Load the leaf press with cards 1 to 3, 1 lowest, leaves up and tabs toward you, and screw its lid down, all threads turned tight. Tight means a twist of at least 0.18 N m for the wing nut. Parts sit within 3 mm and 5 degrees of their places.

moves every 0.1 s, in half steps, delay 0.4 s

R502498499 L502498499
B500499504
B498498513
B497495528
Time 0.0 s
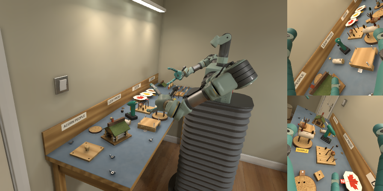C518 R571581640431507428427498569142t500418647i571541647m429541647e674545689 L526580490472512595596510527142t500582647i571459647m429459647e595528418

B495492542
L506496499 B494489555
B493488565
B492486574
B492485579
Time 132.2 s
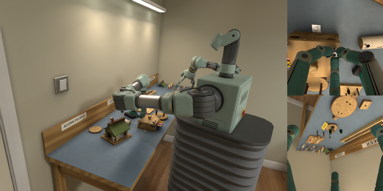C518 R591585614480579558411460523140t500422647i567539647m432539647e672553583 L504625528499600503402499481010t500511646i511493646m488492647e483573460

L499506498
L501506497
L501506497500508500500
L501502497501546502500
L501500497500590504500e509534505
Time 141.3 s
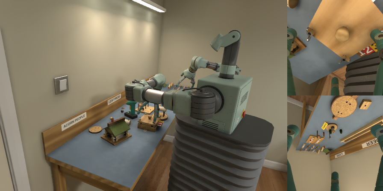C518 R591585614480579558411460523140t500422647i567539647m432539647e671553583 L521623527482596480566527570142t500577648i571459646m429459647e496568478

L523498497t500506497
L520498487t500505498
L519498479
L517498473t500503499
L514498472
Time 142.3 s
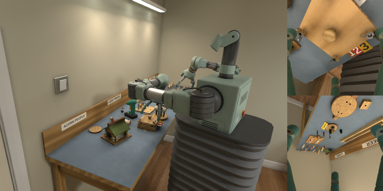C518 R591585614480579558411460523140t500422647i567539647m432539647e671553583 L527624528481596480565527571142t500586645i571459646m429459647e498566481

L478498490t500494503
L478498499t500493503
L478498509t500493503e503516501
L478498516t500494502
L479498522t500495502
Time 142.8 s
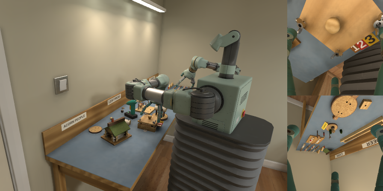C518 R591585614480579558411460523140t500422647i567539647m432539647e671553583 L526624523482596480565527571142t500587645i571459646m429459647e495566478

L479500527
L490500528t500501500
L501498528t500503499
L510496524t500504498
L517496519t500505497
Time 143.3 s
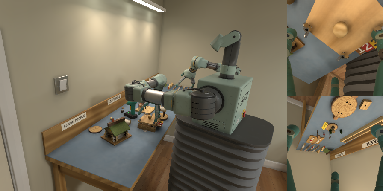C518 R591585614480579558411460523140t500422647i567539647m432539647e671553583 L522623525482596480567527570142t500579648i571459646m429459647e495568477

L521496513t500506497
L523496503t500507497
L523498492t500506498
L519498483t500505498
L519498479t500504499
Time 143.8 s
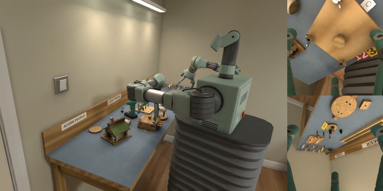C518 R591585614480579558411460523140t500422647i567539647m432539647e671554583 L522624531482596480565527570142t500577648i571459646m429459647e498568481

hold
L508498488
Lt500499500
Lt500498501
Lt500497501
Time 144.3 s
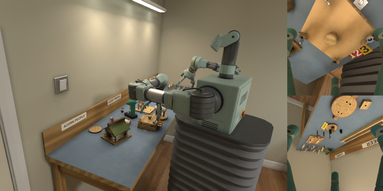C518 R591585614480579558411460523140t500422647i567539647m432539647e671553583 L526624530481596480565527571142t500584646i571459646m429459647e499568482

L500496496
L503496488t500496502
L506496478t500496502
L503498471t500495502
L497498468
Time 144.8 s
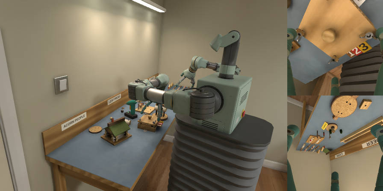C518 R591585614480579558411460523140t500422647i567539647m432539647e671553583 L527624529482596480565527571142t500585645i571459646m429459647e499567482

L492498471
L485498476t500495502
L480498485
L478498494
L477498503t500495502
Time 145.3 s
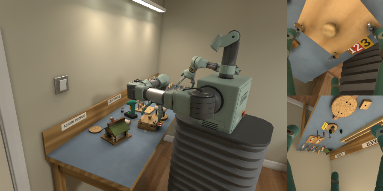C518 R591585614480579558411460523140t500422647i567539647m432539647e671553583 L527624526482596480565527571142t500584646i571459646m429459647e497567480

L479498511
L481498517
L482498523
L489498524t500501499
L496498526t500503498
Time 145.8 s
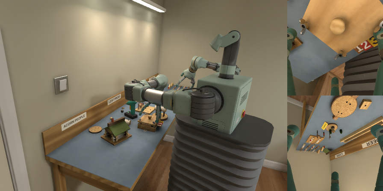C518 R591585614480579558411460523140t500422647i567539647m432539647e671553583 L524624523482596480566527570142t500582647i571459646m429459647e494567477

L504498524t500505498
L512498523t500506498
L519496518t500506498
L524496509t500506498
L523496499t500506498
